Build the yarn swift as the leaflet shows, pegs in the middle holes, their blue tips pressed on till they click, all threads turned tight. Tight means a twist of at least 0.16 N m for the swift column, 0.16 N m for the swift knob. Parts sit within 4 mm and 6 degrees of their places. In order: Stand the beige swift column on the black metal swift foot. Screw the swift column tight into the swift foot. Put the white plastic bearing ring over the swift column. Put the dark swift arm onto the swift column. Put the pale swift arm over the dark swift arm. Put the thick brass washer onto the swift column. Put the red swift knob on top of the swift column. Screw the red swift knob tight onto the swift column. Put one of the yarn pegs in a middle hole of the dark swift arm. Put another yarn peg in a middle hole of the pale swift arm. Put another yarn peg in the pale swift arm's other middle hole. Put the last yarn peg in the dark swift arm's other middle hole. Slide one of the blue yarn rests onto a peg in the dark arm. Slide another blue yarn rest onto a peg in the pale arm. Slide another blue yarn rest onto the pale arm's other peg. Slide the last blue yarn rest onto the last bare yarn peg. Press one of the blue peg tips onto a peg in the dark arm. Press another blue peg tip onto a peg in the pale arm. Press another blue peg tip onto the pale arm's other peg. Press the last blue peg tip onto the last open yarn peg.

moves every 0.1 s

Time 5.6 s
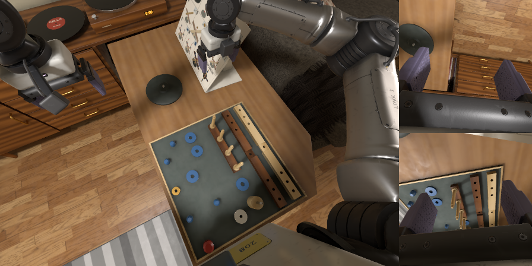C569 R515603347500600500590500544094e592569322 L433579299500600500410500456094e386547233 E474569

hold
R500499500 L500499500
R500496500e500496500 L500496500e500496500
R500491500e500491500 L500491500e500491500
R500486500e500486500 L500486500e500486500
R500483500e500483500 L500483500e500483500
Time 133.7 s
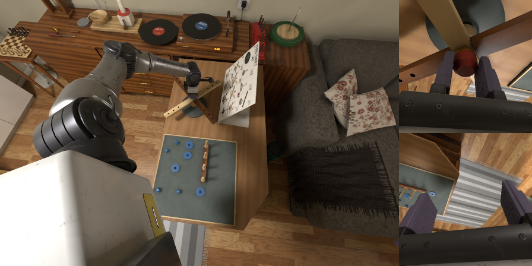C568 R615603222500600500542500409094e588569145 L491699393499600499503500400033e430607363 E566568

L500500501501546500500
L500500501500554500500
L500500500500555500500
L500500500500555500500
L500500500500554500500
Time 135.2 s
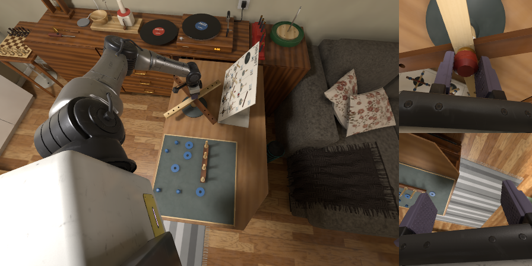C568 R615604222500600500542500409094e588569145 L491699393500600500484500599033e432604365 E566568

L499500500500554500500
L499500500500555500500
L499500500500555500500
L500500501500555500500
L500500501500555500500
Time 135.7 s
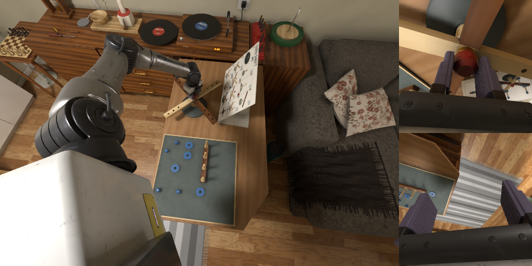C568 R615604222500600500542500409094e588569145 L491699393500600499577500564033e433603365 E566568

L499500501501555500500
L499500501501554500500
L500500501500554500500
L500500501500555500500
L500500501500555500500
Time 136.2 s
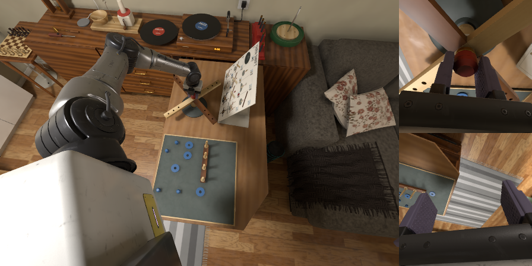C568 R615604222500600500542500409094e588569145 L491700393500600499595500468033e433602366 E566568

L500500501500555500500e502496502
L500500501500551500510
L500500501500532500500
L500500501500512500500
hold
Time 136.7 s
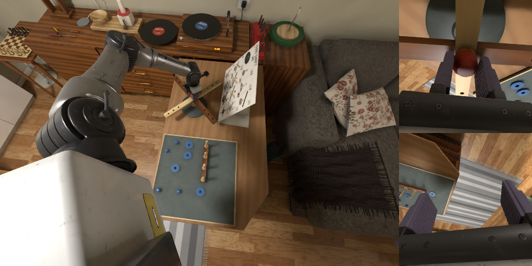C568 R615603222500600500542500409094e588569145 L491699393499600499552500414035e434601366 E566568

hold
hold
hold
hold
L500500500500477500500
L500500499500454500500
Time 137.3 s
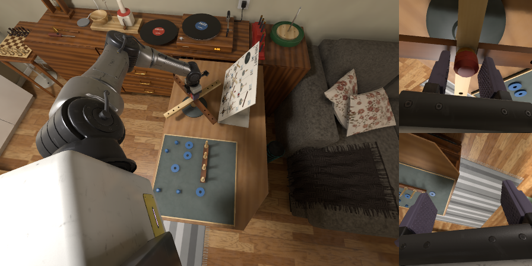C568 R615603222500600500542500409094e588569145 L491699393499600499562500422043e434601366 E566568

L500500500500446500500
L500500500500445500500
L500500500500445500500
L500500500500445500500
L500500500500445500500
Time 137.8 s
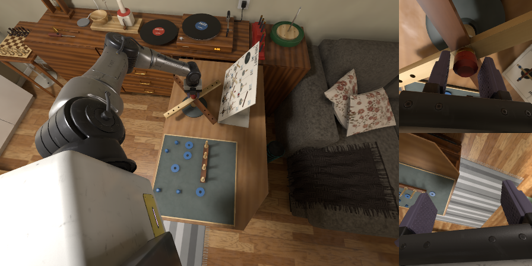C568 R615603222500600500542500409094e588569145 L491699393500600499599500513043e433602365 E566568

L500500500500446500500e500499500
L500500500500446500500
L500500500500445500500
L500500500500445500500
L500500500500445500500
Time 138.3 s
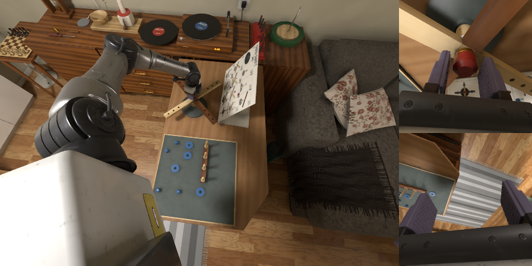C568 R615604222500600500542500409094e588569145 L491699393501600500540500592043e432603365 E566568

L500500500500446500500
L500500500500446500500
L500500500499445500500e501500500
L500500500499445500500
L501500500500446500500
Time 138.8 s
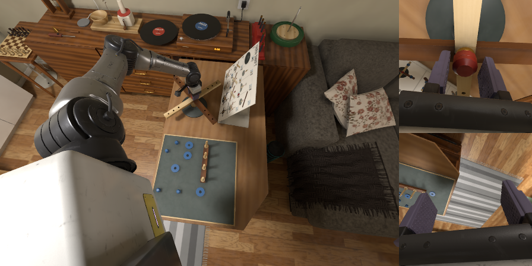C568 R615604222500600500542500409094e588569145 L491699393501600500442500582043e432604365 E566568

L500501499500446500500
L500500499500445500500
L500499500500445500500
L500500500500445500500
L499501500500445500500
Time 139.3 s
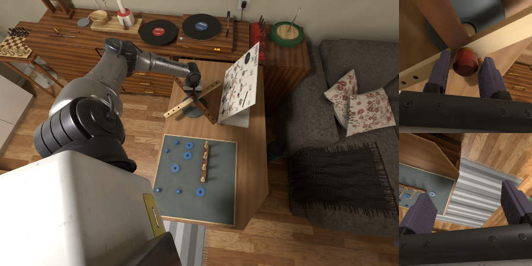C568 R615604222500600500542500409094e588569145 L491700393500600501400500492043e431605364 E566568

L500500500500446500500e500500500
L500499500500446500500
L500499501500445500500
L500501500500445500500
L500501500500446500500
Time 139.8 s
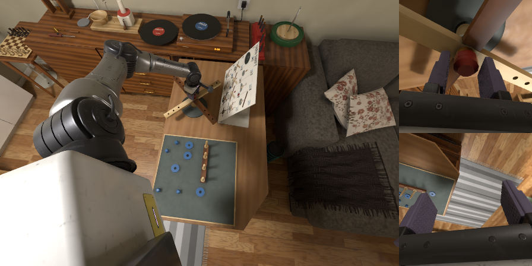C568 R615604222500600500542500409094e588569145 L491700393499600500455500411043e431607363 E566568

L500500500500449500460
L500500500500468500460
L500500500500489500460
L500500500500498500460
hold
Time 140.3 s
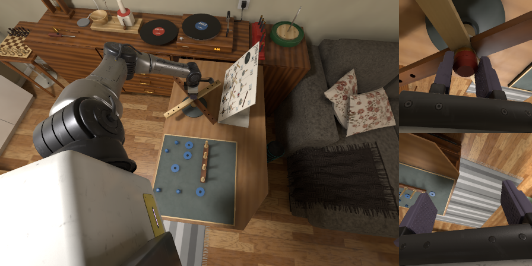C568 R615604222500600500542500409094e588569145 L491700393499600500503500400033e431608363 E566568

hold
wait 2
L500500501501523500500
L500500501501546500500e502495503
L500500501500555500500
L500500501500555500500
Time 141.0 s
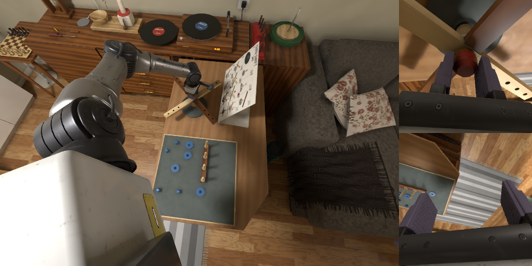C568 R615604222500600500542500409094e588569145 L491699393499600500451500413033e431606364 E566568

L500500500500555500500
L500500500500555500500
L500500500500555500500
L500500500500554500500
L500500500500555500500
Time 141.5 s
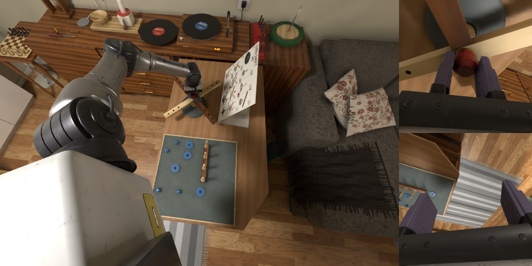C568 R615604222500600500542500409094e588569145 L491700393500600501400500497033e431605364 E566568

L500500500500555500500
L500500500500554500500e503495503
L500500500500555500500
L500500500500555500500
L500500500500554500500
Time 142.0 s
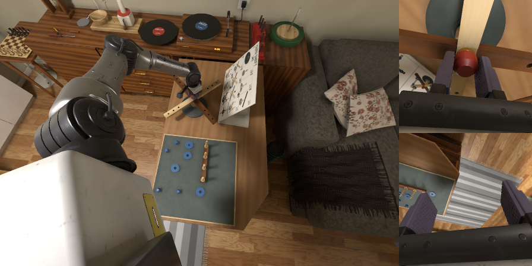C568 R615604222500600500542500409094e588569145 L491699393501600500446500584033e432603365 E566568

L500500500500554500500
L500500500500555500500
L500500500500555500500
L500500500500555500500
L500500500500555500500
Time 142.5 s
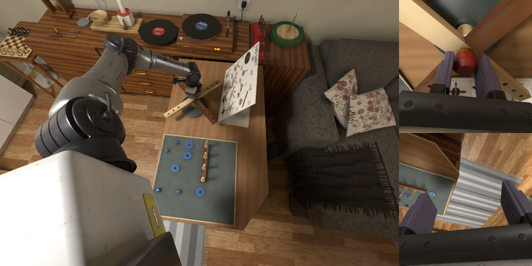C568 R615604222500600500542500409094e588569145 L491700393501600500544500590033e433603365 E566568

L499500501500555500500
L499500501500554500500
L500500501501554500500e503496502
L500500501501555500500
L500500501500555500500
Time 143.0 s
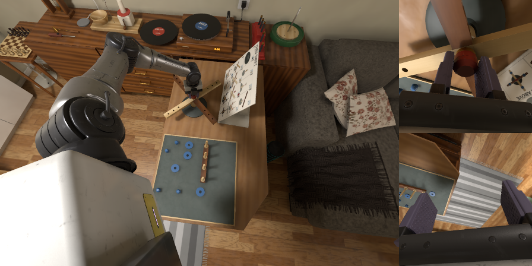C568 R615604222500600500542500409094e588569145 L491700393500600499600500508033e433602366 E566568

L500500501500555500500
L500500501501555500500
L500500501500555500500
L500500501500551500510
L500500501500532500500
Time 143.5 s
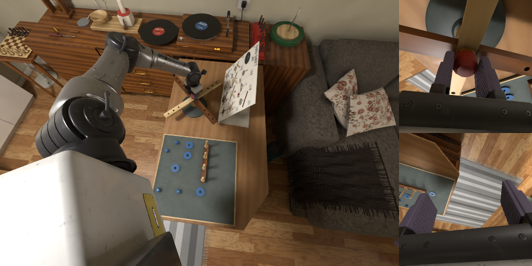C568 R615604222500600500542500409094e588569145 L491700393499600499560500420033e434602366 E566568

L500500501500511500500
hold
hold
hold
L500500499
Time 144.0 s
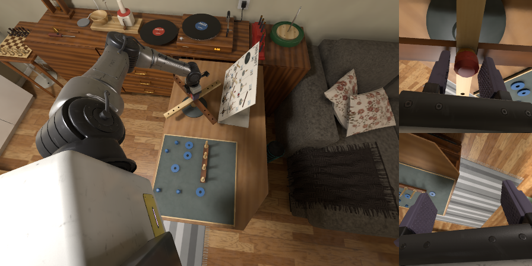C568 R615604222500600500542500409094e588569145 L491700393499600499552500415043e434602366 E566568

hold
hold
L500500500500478500500
L500500500500455500500
L500500500500447500500
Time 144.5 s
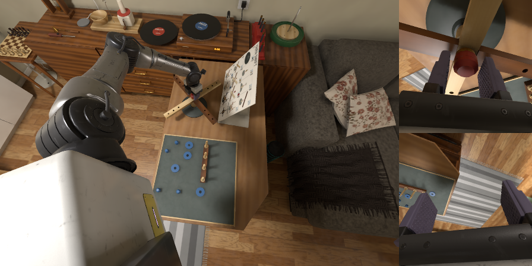C568 R615604222500600500542500409094e588569145 L491700393500600499577500436043e434602366 E566568

L500500500500446500500e501498501
L500500500500445500500
L501499500500446500500
L500500499500446500500
L500501500500446500500
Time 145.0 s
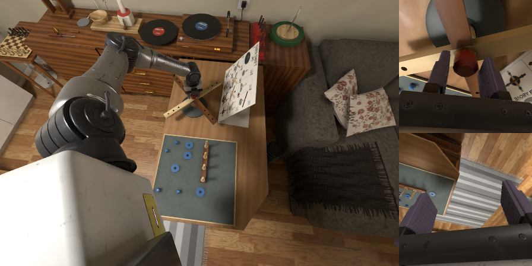C568 R615604222500600500542500409094e588569145 L491700393500600499595500532043e433602366 E566568

L500500500500446500500
L500500500500446500500
L500500500500446500500
L500500500500446500500
L500500500500446500500
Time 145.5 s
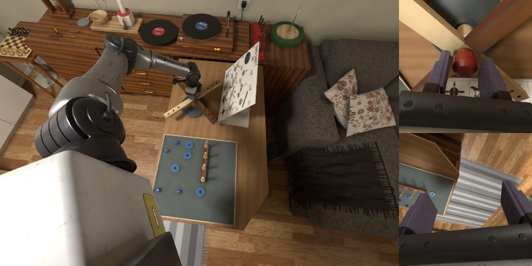C568 R615604222500600500542500409094e588569145 L491700393501600500523500597043e432603365 E566568

L500500500500446500500
L500500500500446500500
L500500499499446500500e501500500
L500500500499446500500
L501500501500450500460
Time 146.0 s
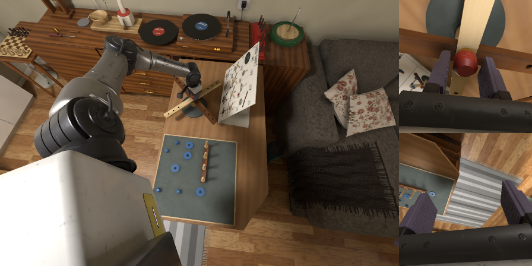C568 R615604222500600500542500409094e588569145 L491700393500600500429500571043e432604365 E566568

L500501500500468500460
L500500499500488500460
hold
hold
L500500500500501500466
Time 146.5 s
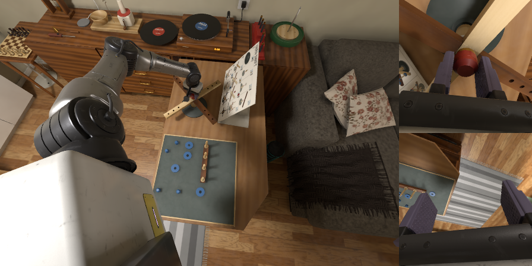C568 R615604222500600500542500409094e588569145 L491700393500600500412500548033e432605364 E566568

hold
hold
L500500500500524500500
L500500500500547500500
L500500500500556500500
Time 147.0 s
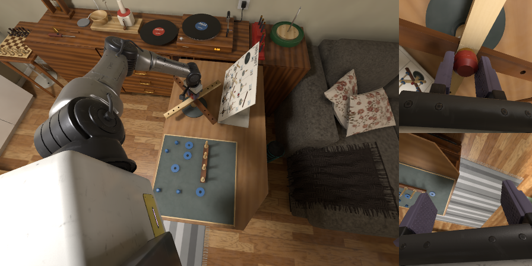C568 R615604222500600500542500409094e588569145 L491700393500600500434500575033e432604364 E566568

L500500500500557500500
L500500500500557500500
L500500500500557500500
L500500500500557500500e502496502
L500500500500557500500
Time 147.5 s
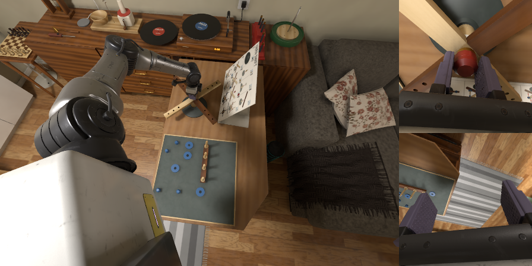C568 R615604222500600500542500409094e588569145 L491700393500600500534500594033e433603365 E566568

L500500501500557500500
L500500501500557500500
L500500501500557500500
L500500501500557500500
L500500501500557500500
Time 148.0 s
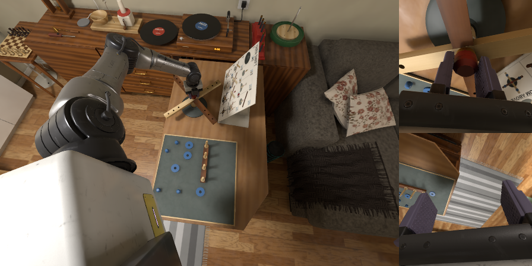C568 R615604222500600500542500409094e588569145 L491700393500600499599500516033e433603365 E566568

L500500501500553500500
L500500500500534500500
L500500500500513500500
hold
hold
L500500500500501500513
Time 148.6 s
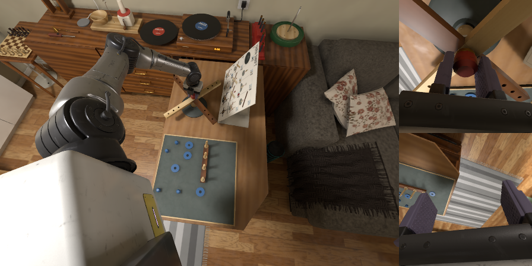C568 R615604222500600500542500409094e588569145 L491700393500600499594500466033e434602366 E566568

hold
hold
hold
hold
hold
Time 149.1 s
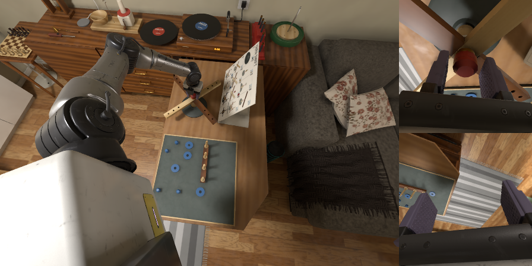C568 R615604222500600500542500409094e588569145 L491700393500600499594500465046e434602366 E566568

L500495499
L500489497
L502484490500498500500
L506481480500496500480
L510484464500494500500
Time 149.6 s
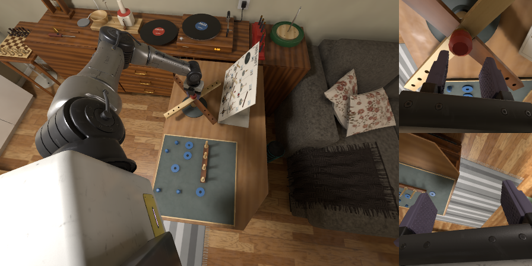C568 R615604222500600500542500409094e588569145 L493692387500600500595500469046e431598367 E566568

L513489452500492500500
L514496442500490500500e501501500
L516501438500490500500e507508499
L517504437499490500500
L518505436499489500500
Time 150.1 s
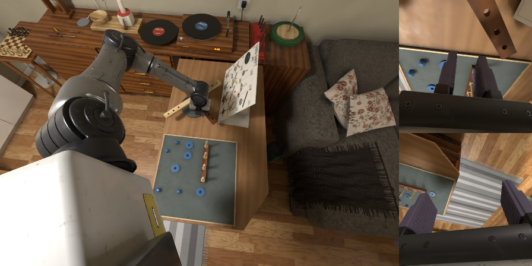C568 R615604222500600500542500409094e588569145 L501691355500600500599500487026e432600366 E566568

L517506436500489500500
L516506438500489500500
L514507445500490500500
L512509454500492500500
L509508468500495500500
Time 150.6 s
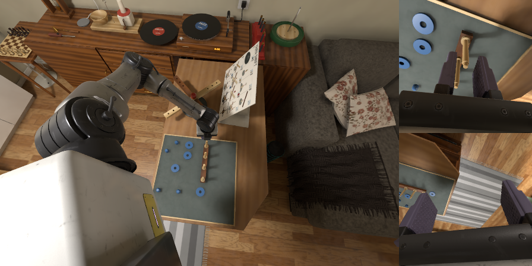C568 R615604222500600500542500409094e588569145 L509695326500600500600500504026e441616360 E566568

L505507481499497500500
L502504492
hold
hold
hold
L499509501
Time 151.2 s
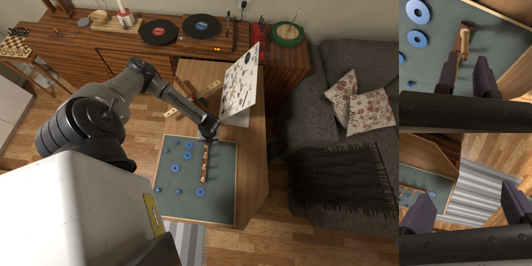C568 R615604222500600500542500409094e588569145 L510696322500600500600500506026e443619358 E566568

L499519501
L499527499
L500529499
L500523500
L500515500
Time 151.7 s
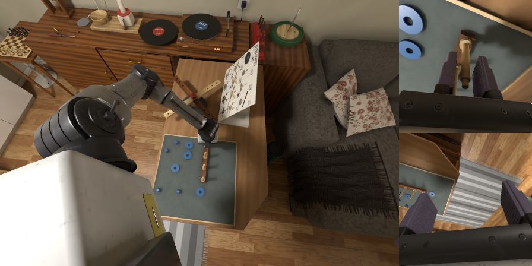C568 R615604222500600500542500409094e588569145 L510709322500600499600500506026e445625354 E566568

L500507501
hold
L500500500
L500500500501500500474
hold
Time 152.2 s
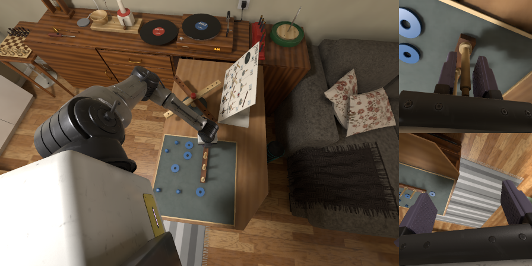C568 R615604222500600500542500409094e588569145 L510711323500600500600500506026e445626354 E566568

hold
hold
hold
hold
hold
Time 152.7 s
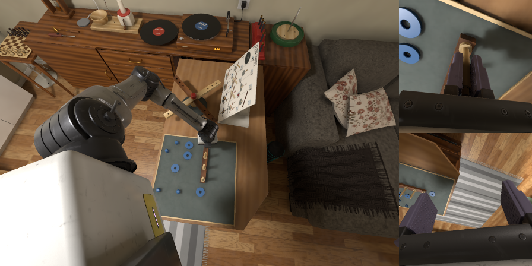C568 R615604222500600500542500409094e588569145 L510711323500600500600500506011e445626354 E566568

hold
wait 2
L500495500
L500488500
L500479501
L499472503
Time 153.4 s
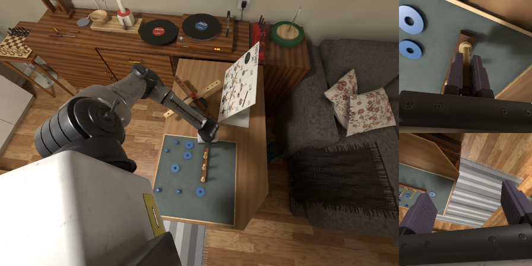C568 R615604222500600500542500409094e588569145 L510706322500600500600500506011e444624355 E566568

L496468510500499500500
L492467519
L487471532499498500500
L482476543499498500500
L480480551500497500500
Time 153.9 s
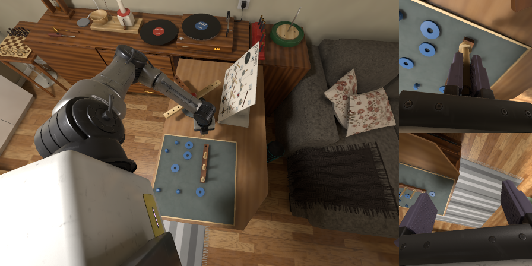C568 R615604222500600500542500409094e588569145 L504690336500600500600500509011e436609363 E566568

L478482554500497500500
L478483555500497500500
L477482556500497501500
L478482556501497500500
L478483556501497500500
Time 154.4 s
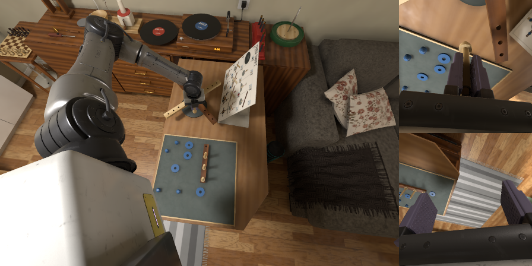C568 R615604222500600500542500409094e588569145 L492680366500600500599500515011e424589367 E566568

L477485556500497500500
L478487556500497500500
L477493557500497500500
L477501556501497500500
L478509555501497500500
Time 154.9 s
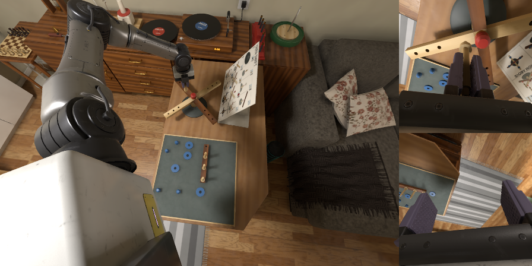C568 R615604222500600500542500409094e588569145 L479675396500600500598500520011e420581368 E566568

L479514554
L481516549500498500500
L483515541501497500500
L488512529
L493508518
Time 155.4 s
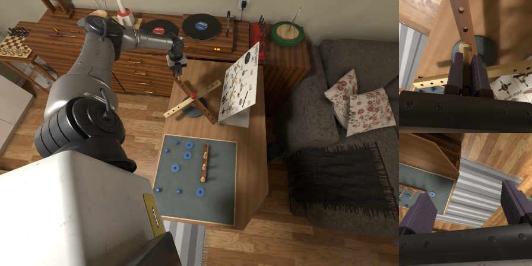C568 R615604222500600500542500409094e588569145 L469682420500600500597500524011e426591367 E566568

L498504508
hold
hold
L500501499
hold
hold
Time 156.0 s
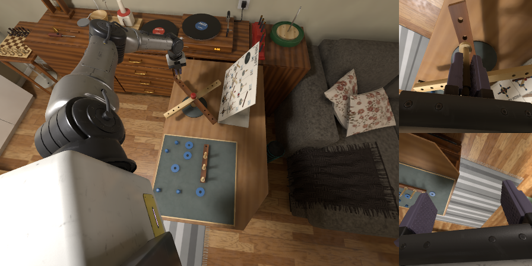C568 R615604222500600500542500409094e588569145 L469684422500600501597500524011e427593367 E566568

L500506500499500500500
L500513500
L500517499e510510500
L500517499
L501514500
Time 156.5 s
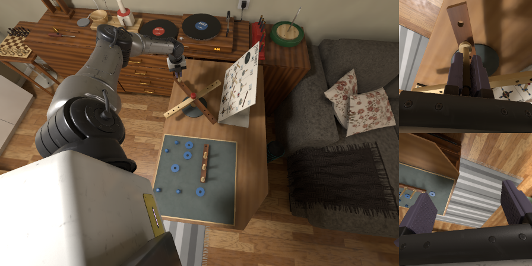C568 R615604222500600500542500409094e588569145 L469690422500600500597500524011e430597367 E566568

L500512500
L500507500
hold
hold
L500500500500500500513
L500500500
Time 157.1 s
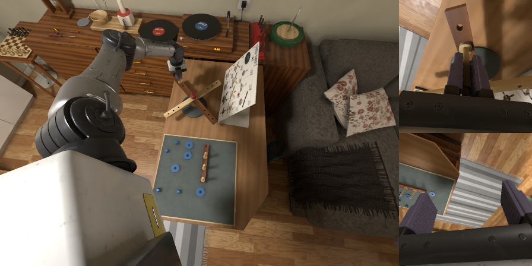C568 R615604222500600500542500409094e588569145 L469693422500600500597500524011e432600366 E566568

hold
hold
hold
hold
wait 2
L500495500
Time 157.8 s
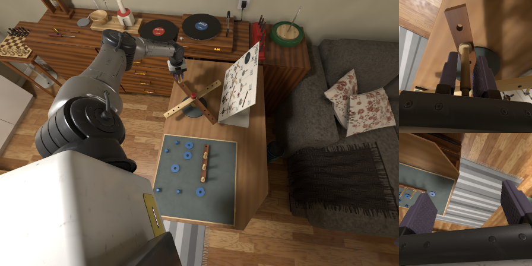C568 R615604222500600500542500409094e588569145 L469693422500600500597500524024e432600366 E566568

L500488500
L499478500
L500471498
L503469491500499500500
L507472481501499500500
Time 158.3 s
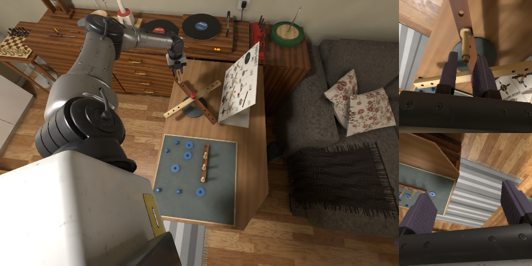C568 R615604222500600500542500409094e588569145 L470680419500600501597500525024e426590368 E566568

L511482467502499501500
L515493456502498501500
L518502447502498501500
L520506442503498501500
L520509441503497501500
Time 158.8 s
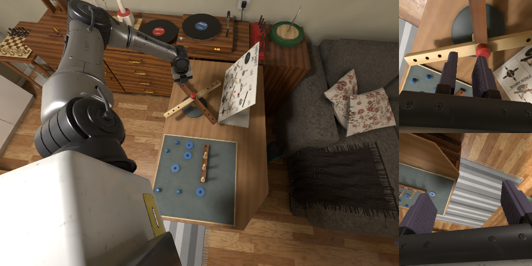C568 R615604222500600500542500409094e588569145 L479678393498600507596500528024e419581367 E566568

L520510440503497501500
L520511440503497501500
L520511441503497501500
L520511441503498501500
L520510441504498501500
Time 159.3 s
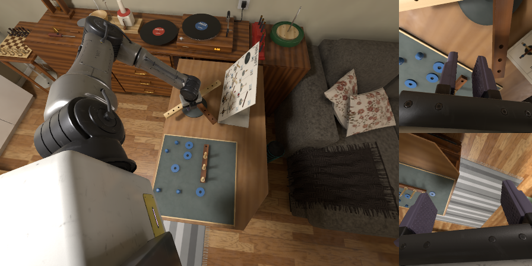C568 R615604222500600500542500409094e588569145 L490684361495599513595500533024e424591367 E566568

L520510441504497501500
L520510441503497501500e525538492
L520510441503498502500
L520510441504498502500
L520511441503497501500
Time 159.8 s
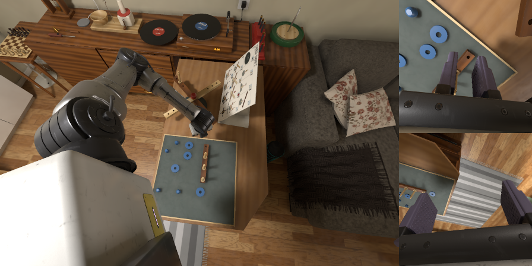C568 R615604222500600500542500409094e588569145 L501689329492598520593500537024e437613361 E566568

L519512443503497501500
L516513451503498501500
L513514461502499501500
L508513474501499501500
L505510486501499501500
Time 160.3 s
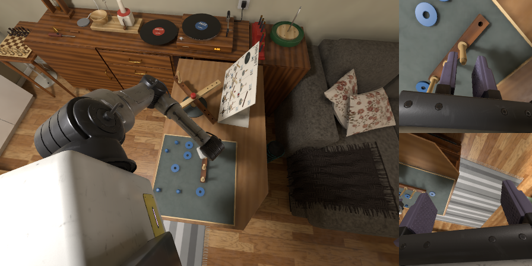C568 R615604222500600500542500409094e588569145 L508696308490597523591500541024e452632349 E566568

L502505494
hold
hold
hold
L499509500
L499520500
